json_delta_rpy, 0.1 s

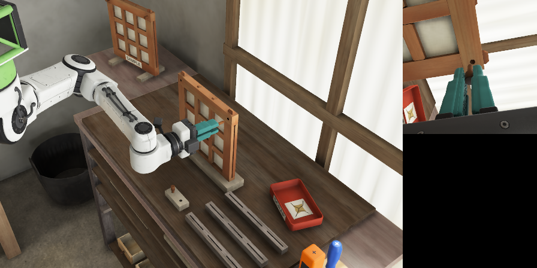R 774 -301 1131, 91 -41 -3, 2 -1 100, 11. Base. Camera -140 -813 1980, 66 39 -64, 51 -86 0

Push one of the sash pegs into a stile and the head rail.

{"arm": {"grip": 0.00}}
